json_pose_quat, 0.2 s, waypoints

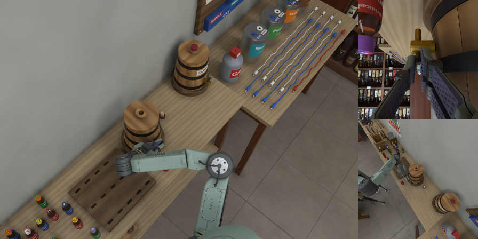R 725 26 96, 49 -66 -57, 81 59 1, 7. Base. Camera 62 181 1496, 47 -17 -86, -24 -97 6
{"arm": {"position": [0.725, 0.026, 0.096], "rotation": [0.415, 0.404, 0.789, -0.206], "gripper": 0.007}, "base": [0.000, 0.000, 0.000]}

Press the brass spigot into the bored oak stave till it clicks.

{"arm": {"position": [0.723, 0.027, 0.096], "rotation": [0.414, 0.405, 0.789, -0.205], "gripper": 0.020}}
